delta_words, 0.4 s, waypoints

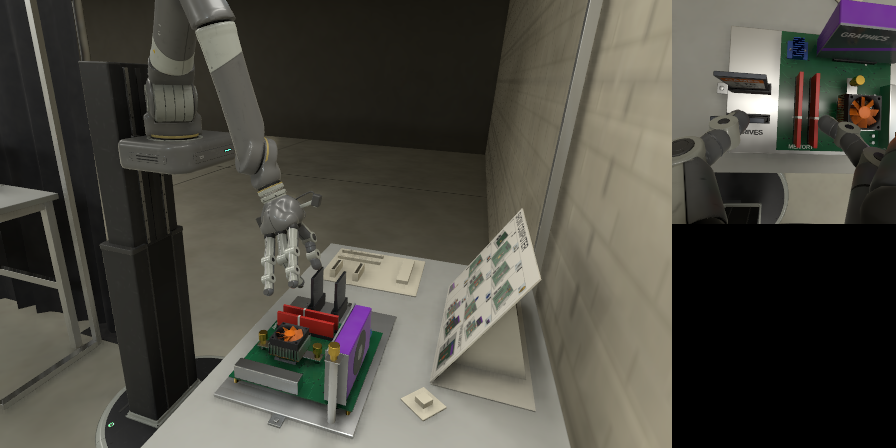R -52 416 835, 43 88 -20, -32 -6 -95, 80, tips 0 -53 176, 30 124 157, 0 50 178, -30 125 157. Base. Camera 566, 1 34 94, 100 -3 0

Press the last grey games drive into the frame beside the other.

R left 1 down 9 open 1t500500500i500500500m500500500r500500500 B500500500
